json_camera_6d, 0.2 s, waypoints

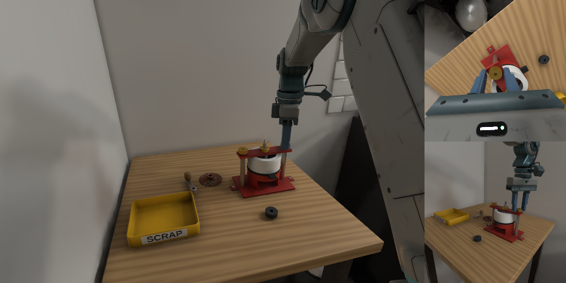R 216 2 648, 4 91 40, -28 40 -87, 35. Camera 407, -4 -91 -41
{"arm": {"position": [0.216, 0.002, 0.648], "rotation": [0.959, 0.074, -0.272, -0.279, 0.397, -0.874], "gripper": 0.035}}

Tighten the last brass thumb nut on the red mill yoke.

{"arm": {"position": [0.216, 0.002, 0.647], "rotation": [0.970, -0.130, 0.203, 0.238, 0.379, -0.894], "gripper": 0.035}}
